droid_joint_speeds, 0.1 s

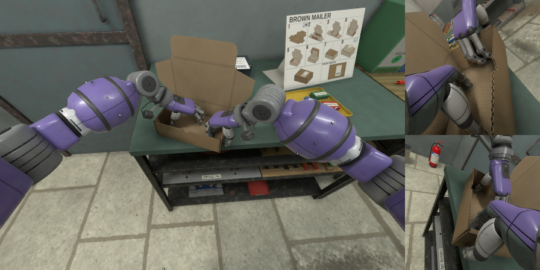R joints 66 42 -49 112 56 -68 3, 482 -90 26, -1 -1 -100, 65 76 -2, 40, tips 16 22 124, 20 72 125, 4 82 125, -13 80 122. L joints 89 26 -70 73 87 -58 -49, 577 19 15, 12 -1 -99, -11 99 -2, 94, tips 14 9 124, 20 -99 125, 4 -100 125, -13 -101 122. Torso joints 431. Base. Head -5 51. Camera 160 -6 458, 63 -5 -78, -8 -100 0

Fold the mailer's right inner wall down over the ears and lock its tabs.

[-0.08, 0.16, 0.06, 0.02, 0.32, 0.28, -0.53, 0.65, 0.002, 0.012, -0.012, 0.000, -0.009, -0.008, 0.000, -0.010, -0.001, 0.008, -0.010, 0.001, 0.00, 0.00, 0.00, 0.00, 0.00, 0.00, 0.00, 0.06, 0.000, 0.000, 0.000, 0.000, 0.000, 0.000, 0.000, 0.000, 0.000, 0.000, 0.000, 0.000, -0.001, 0.000, 0.000, 0.00, 0.00, 0.00]
